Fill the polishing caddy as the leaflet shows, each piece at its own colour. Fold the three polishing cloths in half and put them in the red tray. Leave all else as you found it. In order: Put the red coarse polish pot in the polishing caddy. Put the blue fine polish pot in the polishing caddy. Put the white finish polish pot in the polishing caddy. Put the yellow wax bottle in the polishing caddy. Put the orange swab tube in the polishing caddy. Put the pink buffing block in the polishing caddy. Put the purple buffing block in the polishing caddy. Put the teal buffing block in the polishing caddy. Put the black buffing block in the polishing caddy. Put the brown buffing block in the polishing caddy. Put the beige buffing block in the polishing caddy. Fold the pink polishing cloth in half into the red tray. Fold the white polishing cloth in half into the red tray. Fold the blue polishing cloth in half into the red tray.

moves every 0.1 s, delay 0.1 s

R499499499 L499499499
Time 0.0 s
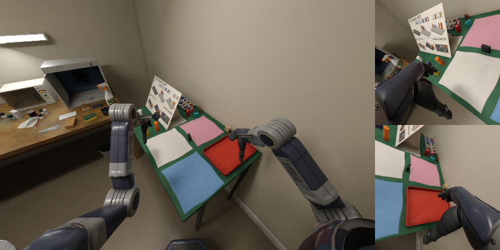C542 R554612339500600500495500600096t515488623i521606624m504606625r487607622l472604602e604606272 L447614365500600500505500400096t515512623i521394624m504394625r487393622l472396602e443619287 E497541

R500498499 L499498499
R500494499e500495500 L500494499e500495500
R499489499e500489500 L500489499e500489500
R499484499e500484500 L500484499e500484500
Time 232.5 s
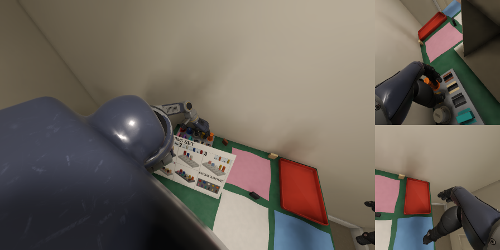C552 R620606250500600500579500562096t515488623i521606624m504606625r487607622l472604602e596601171 L521671361501600500406500535026t515473625i524433625m506433625r490459566l479461560e437593334 E552552

Le507528481
Le510528481
Le513527482
Le515525482
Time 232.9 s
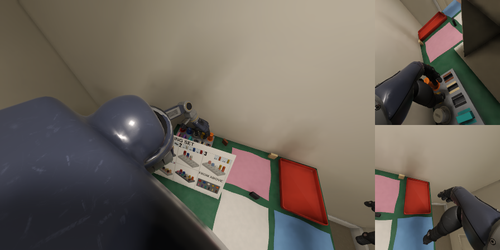C552 R620606250500600500579500562096t515488623i521606624m504606625r487607622l472604602e596601171 L521671361501600500406501535026t515473625i524433625m506433625r490459566l479461560e441609323 E552552

Le517523483
Le519522484
Le521520485
L500499499t500501500i500499500m500499500e521518486
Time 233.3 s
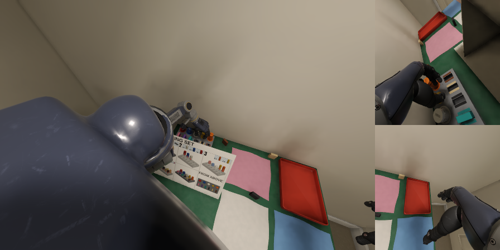C552 R620606250500600500579500562096t515488623i521606624m504606625r487607622l472604602e596601171 L521671361501600500406501535026t515473625i524433625m506433625r490459566l479461560e446617317 E552552

L509496496e518511493
L522492492500499501500e514504502
L529489490500497501500
L529487489500496500500
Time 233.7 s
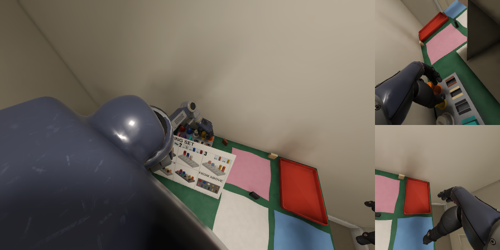C552 R620606250500600500579500562096t515488623i521606624m504606625r487607622l472604602e596601171 L527669359500600500406500534027t515474625i524432625m506432625r490459566l479461560e454622314 E552552

L528485487500495500500
L529484486500494500500
L530483485500493500500
L530482484500493499500
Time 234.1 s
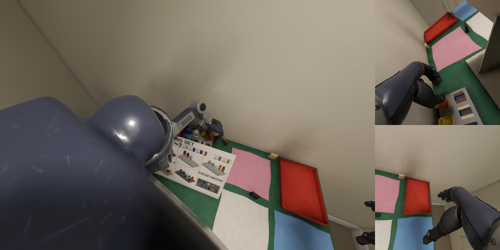C552 R620606250500600500579500562096t515488623i521606624m504606625r487607622l472604602e596601171 L540663354499600499404499526027t515474625i524432625m506432625r490459566l479461560e458623315 E552552

L531482483501493499500
L532483483501493500500e512497509
L532485482500493500500e513496511
L531486482500493499500e515497509
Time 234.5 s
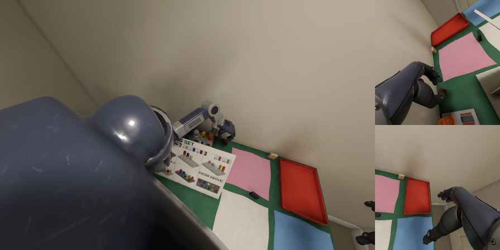C552 R620606250500600500579500562096t515488623i521606624m504606625r487607622l472604602e596601171 L556655346499600500401499514027t515474625i524432625m506432625r490459566l479461560e465622319 E552552

L530489482500492499500e517498508
L530492482500492500500
L529496480500491500500
L527499478500487499500
